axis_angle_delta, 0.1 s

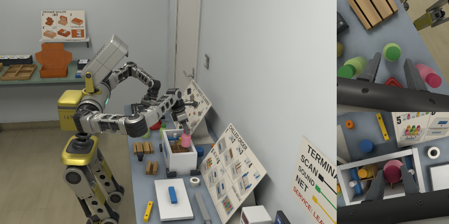R 532 -116 224, 34 5 -94, 17 -99 0, 31. L 313 196 126, -20 -28 -94, -81 58 0, 46. Base. Camera 426 -1557 1019, 1 90 -44, 100 0 3

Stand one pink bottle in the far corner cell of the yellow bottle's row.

right position: 0.1 0.0 -2.7; gripper: 0.0
left position: -0.5 -0.7 -2.2
base: 0.0 0.0 0.0
